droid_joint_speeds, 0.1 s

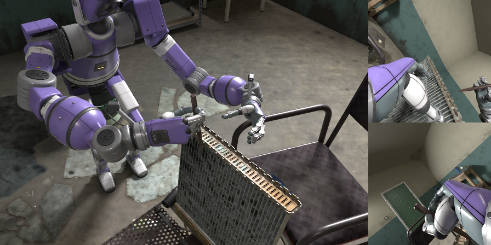R joints 142 20 -112 48 -143 -47 -34, 728 36 1006, -26 97 -6, 91 26 33, 2, tips 17 32 108, 19 53 107, 6 45 63, -10 43 55. L joints 70 25 6 79 100 -56 27, 683 215 830, 15 -98 11, -99 -15 0, 90, tips 15 6 124, 21 -99 125, 4 -99 125, -12 -100 122. Torso joints 178. Camera 1203 -295 1495, -63 38 -68, 52 85 -1

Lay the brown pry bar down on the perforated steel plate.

[0.12, 0.21, -0.40, 0.33, -0.32, -0.15, -0.04, 1.00, 0.000, 0.000, 0.000, 0.000, 0.000, 0.000, 0.000, 0.000, 0.000, 0.000, 0.000, 0.000, 0.00, 0.00, 0.00, -0.01, 0.01, -0.01, -0.01, 0.06, 0.000, 0.000, 0.000, 0.000, 0.000, 0.000, 0.000, 0.000, 0.000, 0.000, 0.000, 0.000, 0.000]
